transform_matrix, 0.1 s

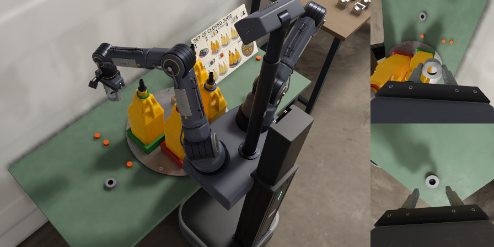R 196 -578 83, -1 0 -100, 77 -64 0, 69. L 488 275 397, 1 0 -100, 99 14 1, 49. Base. Camera -451 778 1620, 42 -41 -81, -70 -71 0
right matrix: 0.642 0.767 -0.005 0.196 0.767 -0.642 0.001 -0.578 -0.002 -0.005 -1.000 0.083; gripper: 0.069
left matrix: -0.142 0.990 0.008 0.488 0.990 0.142 0.003 0.275 0.001 0.009 -1.000 0.397; gripper: 0.049
base: 0.000 0.000 0.000

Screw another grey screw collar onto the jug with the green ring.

right matrix: 0.642 0.767 -0.005 0.196 0.767 -0.642 0.001 -0.578 -0.002 -0.004 -1.000 0.083
left matrix: -0.304 0.953 0.001 0.478 0.953 0.304 -0.002 0.249 -0.002 0.001 -1.000 0.435; gripper: 0.039
